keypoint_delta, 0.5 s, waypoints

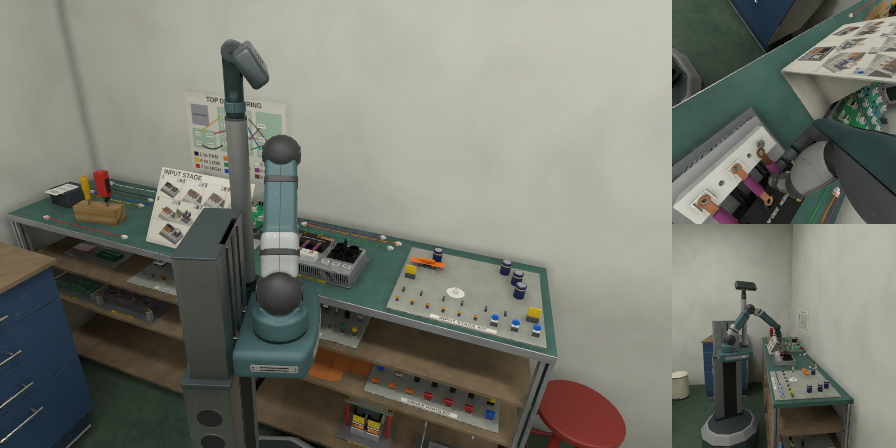R -120 761 1382, 56 83 3, -77 51 37, 1, tips 15 35 124, 16 57 126, 7 45 63. Base. Camera 867, 2 45 89, 100 -4 0

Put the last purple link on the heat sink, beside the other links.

R489518501496501506503497502t501508498i501493497m500500500 B500500500
